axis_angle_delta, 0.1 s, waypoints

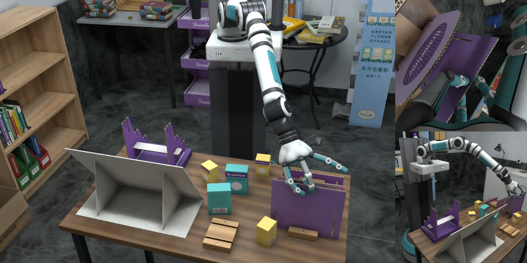R 856 336 184, 52 43 -74, 85 -35 39, 28, tips 0 13 131, 110 -36 130, 14 22 149, -15 23 149, -35 -11 147. Base. Camera 1863 260 1035, -81 -21 -54, -21 98 -6

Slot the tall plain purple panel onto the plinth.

position: 0.0 0.0 0.0; rotation: -0.14 -0.41 -0.90 0.6; gripper: 1.4; thumb: 0.0 1.4 -1.7; index: 0.1 0.0 -0.1; middle: -0.5 -0.9 -0.4; ring: 0.4 -1.2 -0.4; little: -0.1 0.0 0.0
base: 0.0 0.0 0.0
